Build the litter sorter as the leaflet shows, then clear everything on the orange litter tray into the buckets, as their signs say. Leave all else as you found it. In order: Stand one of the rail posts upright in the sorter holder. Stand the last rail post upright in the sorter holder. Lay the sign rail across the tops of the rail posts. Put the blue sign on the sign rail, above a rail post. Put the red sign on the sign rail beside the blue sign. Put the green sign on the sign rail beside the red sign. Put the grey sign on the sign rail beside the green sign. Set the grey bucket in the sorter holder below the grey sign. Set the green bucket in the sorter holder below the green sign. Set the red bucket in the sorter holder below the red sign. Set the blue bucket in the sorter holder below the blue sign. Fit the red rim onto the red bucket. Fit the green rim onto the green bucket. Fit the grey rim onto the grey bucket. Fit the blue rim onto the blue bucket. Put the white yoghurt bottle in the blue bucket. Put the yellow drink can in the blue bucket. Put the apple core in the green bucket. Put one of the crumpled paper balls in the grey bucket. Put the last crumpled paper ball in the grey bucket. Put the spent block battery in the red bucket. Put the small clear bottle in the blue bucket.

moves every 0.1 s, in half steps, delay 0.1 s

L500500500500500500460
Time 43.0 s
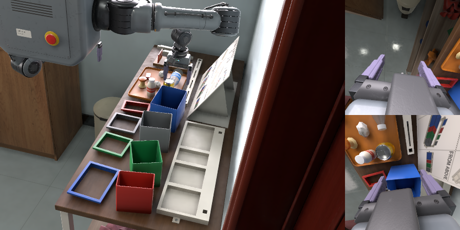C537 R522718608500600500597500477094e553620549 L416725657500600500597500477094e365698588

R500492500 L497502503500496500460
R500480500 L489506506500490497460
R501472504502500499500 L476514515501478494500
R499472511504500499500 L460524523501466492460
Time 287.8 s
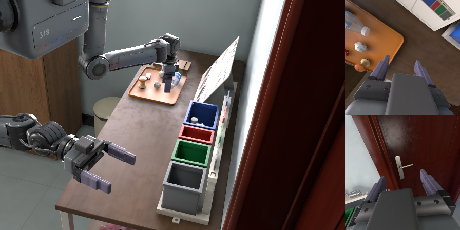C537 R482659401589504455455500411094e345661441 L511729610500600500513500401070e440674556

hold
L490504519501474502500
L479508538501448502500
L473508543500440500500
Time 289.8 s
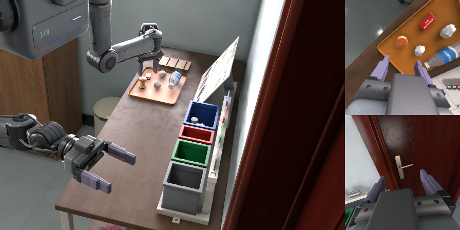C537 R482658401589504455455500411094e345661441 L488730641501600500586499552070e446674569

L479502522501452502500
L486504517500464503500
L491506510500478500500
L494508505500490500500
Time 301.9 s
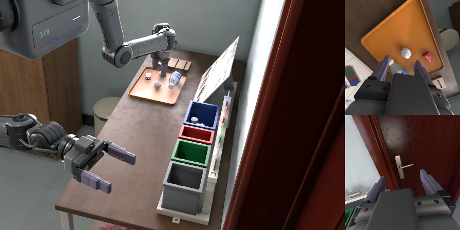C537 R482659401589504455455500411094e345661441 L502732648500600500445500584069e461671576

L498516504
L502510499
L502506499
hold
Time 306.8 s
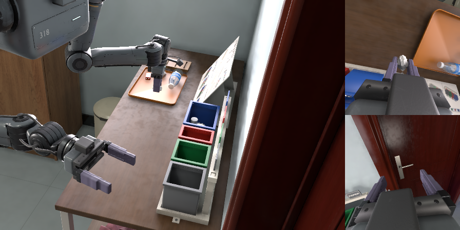C537 R482658401589504455455500411094e345661441 L502724596500600501521499598029e425672562

L522470373497532500500
L524470373497530500500
L529472375497530500500
L527474373498530501500
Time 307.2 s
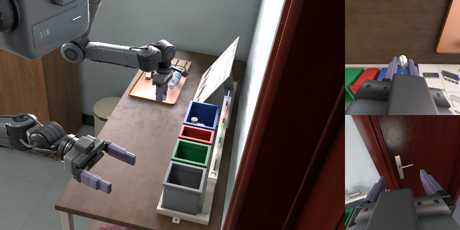C537 R482659401589504455455500411094e345661441 L506718568500600501543499590029e420669574

L527478373500532500500
L527480373499536498500
L528484370497538500500
L528486370498542501500
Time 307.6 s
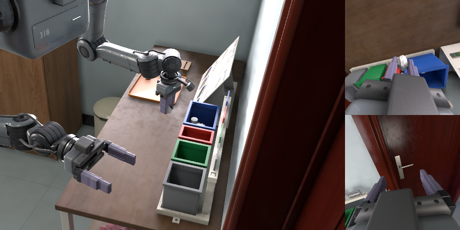C537 R482659401589504455455500411094e345661441 L512713540500600501565499576029e434670583

L528490370500544500500
L528492370500546500500
L528496370499550498500
L528500370497554500500
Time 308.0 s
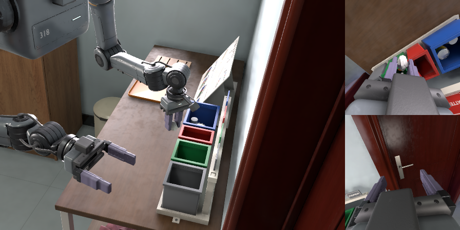C537 R482658401589504455455500411094e345661441 L517711511500600501587500550029e452673572

L526502369498556501500
L526504369499556498500
L526506372499556498500
L522506380499554498500
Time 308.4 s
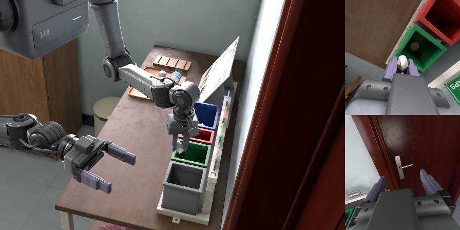C537 R482658401589504455455500411094e345661441 L522712483500600501600500510029e463673551

L519506401499544498500
L517510426499534498500
L510518458500520500500
L504528483500508500500
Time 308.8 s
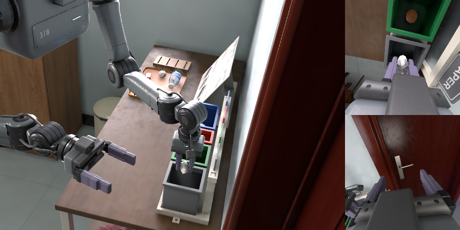C537 R482658401589504455455500411094e345661441 L526714463500600501598500479029e469668534

L503552497
L501576502
L500588500
L500586500
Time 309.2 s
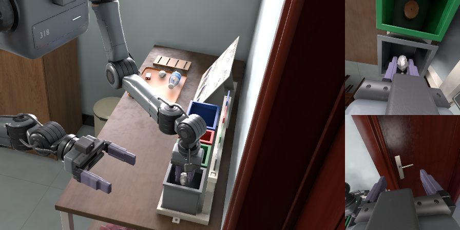C537 R482659401589504455455500411094e345661441 L526727462500600501597500477029e469667531

L501566502
L501542502
L500520500
hold
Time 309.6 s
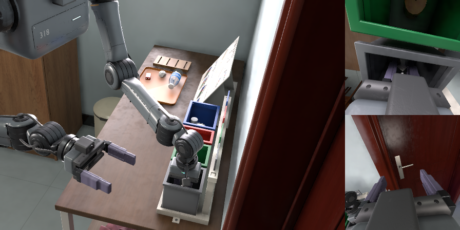C537 R482658401589504455455500411094e345661441 L526740462500600501597500477029e468667528

hold
hold
L500500500500500500520
hold
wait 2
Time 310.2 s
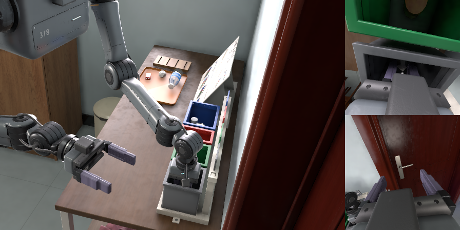C537 R482658401589504455455500411094e345661441 L526740462500600500597500477033e468667528

hold
hold
L500492500
L500478500
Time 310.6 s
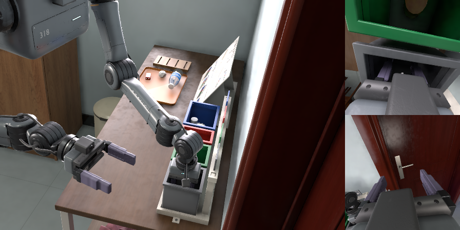C537 R482658401589504455455500411094e345661441 L526740462500600500597500477049e468667528

L500454500
L500426500
L500416500
L500424500
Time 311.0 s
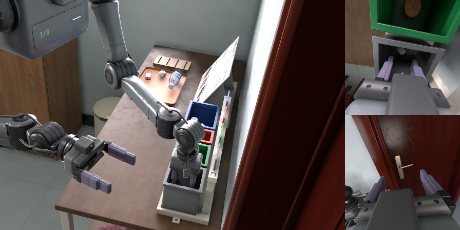C537 R482658401589504455455500411094e345661441 L526727462501600500597500477049e468667530

L500442510500498500500
L503462526500494500500
L506476557501486502500
L510480588501476502500e482518557
